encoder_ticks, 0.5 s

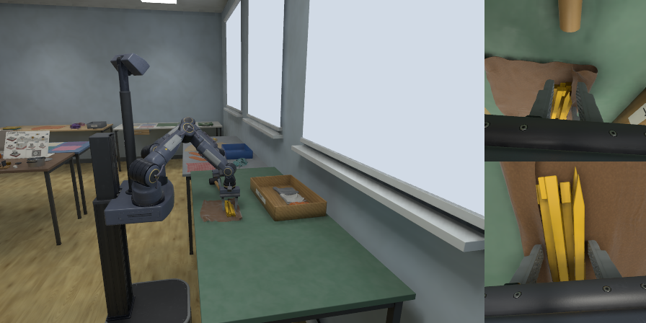R joints -53 80 -60 92 -122 -51 72, 487 -59 20, 0 0 -100, -100 6 0, 59. L joints 37 53 47 106 -52 38 -54, 477 121 77, 10 -43 -90, 99 1 10, 29. Torso joints 595. Base. Camera 260 -1587 688, 19 95 -25, 98 -19 0
1445,2958,1367,3099,663,1473,2865,59,2464,2651,2577,3249,1454,2485,1436,29,595,0,0,2048

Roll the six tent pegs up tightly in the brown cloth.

1442,2950,1354,3089,650,1455,2874,64,2464,2651,2577,3249,1454,2485,1435,29,595,0,0,2048
